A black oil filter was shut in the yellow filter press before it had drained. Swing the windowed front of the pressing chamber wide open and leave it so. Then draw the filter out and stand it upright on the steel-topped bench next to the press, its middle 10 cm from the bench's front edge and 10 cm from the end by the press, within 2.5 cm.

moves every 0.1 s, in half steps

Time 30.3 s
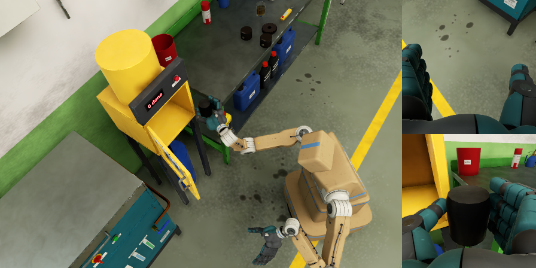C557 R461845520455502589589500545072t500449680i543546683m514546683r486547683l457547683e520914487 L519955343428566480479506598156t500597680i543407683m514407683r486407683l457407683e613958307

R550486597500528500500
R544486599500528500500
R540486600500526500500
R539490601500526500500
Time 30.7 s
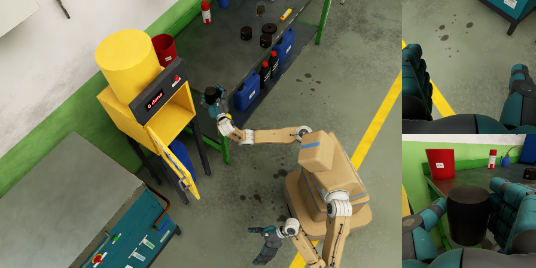C557 R471843542473502596596500527072t500449680i543546683m514546683r486547683l457547683e520912502 L519955343428566480479506598156t500597680i543407683m514407683r486407683l457407683e613958307

R538492599500524500500
R536492600500522500500
R534494598500522500500
R528506583500518500500
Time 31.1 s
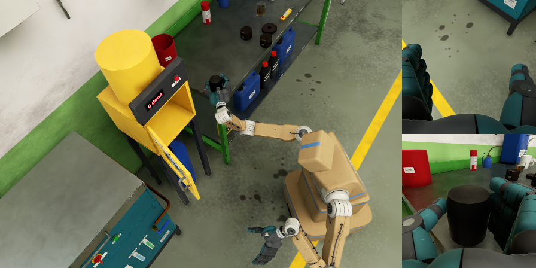C557 R478843563489502599599500511072t500449680i543546683m514546683r486547683l457547683e523909518 L519955343428566480479506598156t500597680i543407683m514407683r486407683l457407683e613958307

R519522563500510500500
R510528541500506500500
R504524524
R503512508 L503496497
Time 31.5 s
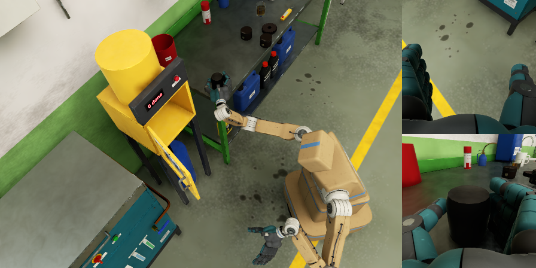C557 R479849571493502600600500507072t500449680i543546683m514546683r486546683l457547683e526912528 L519955343428566480479507598156t500597680i543407683m514407683r486407683l457407683e613958307

hold
hold
hold
R502500499
R502504499
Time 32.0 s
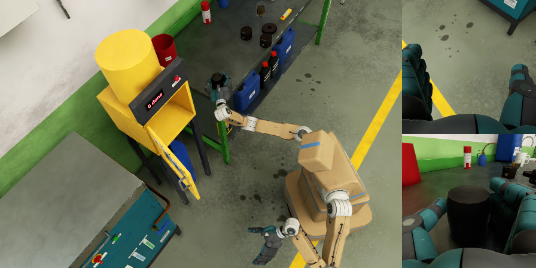C557 R480849571493502600600499507072t500449680i543546683m514546683r486547683l457547683e527913529 L519955343428566480479507598156t500597680i543407683m514407683r486407683l457407683e613958307

R502496499500500500500
hold
L502496499
hold
hold
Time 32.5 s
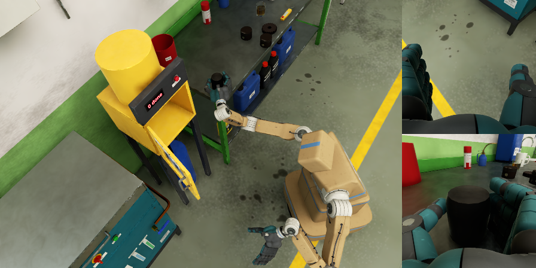C557 R479849571493502600600499507072t500449680i543546683m514546683r486547683l457547683e527913528 L519955343428566480479507598156t500597680i543407683m514407683r486407683l457407683e613958307

hold
Rt500522497i500490499
R504496501499500503500t500511499i500495499m500495499r500495499l500495499
Rt500499500i500501500m500501500r500501500l500501500
hold
R502498499t500499500i500502500m500502500r500502500l500502500
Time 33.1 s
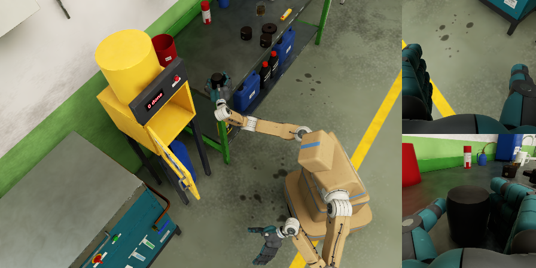C557 R480849571493502600600500507076t500446680i543548683m514548683r486548683l457548683e527912528 L519955343428566480479507598156t500597680i543407683m514407683r486407683l457407683e613958307

Rt500499500i500502500m500502500r500502500l500502500
Rt500497500i500503500m500503500r500504500l500504500
Rt500494500i500506500m500506500r500506500l500508500
Rl500506500
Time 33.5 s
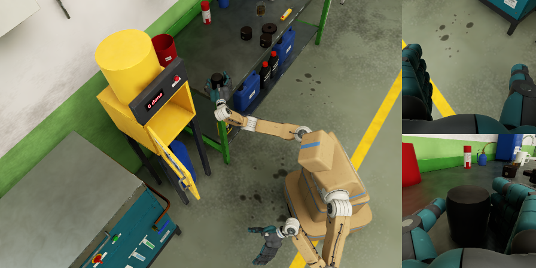C557 R480849571493502600600500507083t500443680i543552683m514552683r486552683l457552683e527913528 L519955343428566480479507598156t500597680i543407683m514407683r486407683l457407683e613958307

Rt500497500i500504500m500504500r500504500
Rt500500501i500501500m500501500r500501500l500501500
R502496489t500496500i500505500m500505500r500505500l500505500
R505498471t500490500i500511500m500511500r500511500l500511500
R505500446502500499500t500485500i500515500m500515500r500515500l500515500
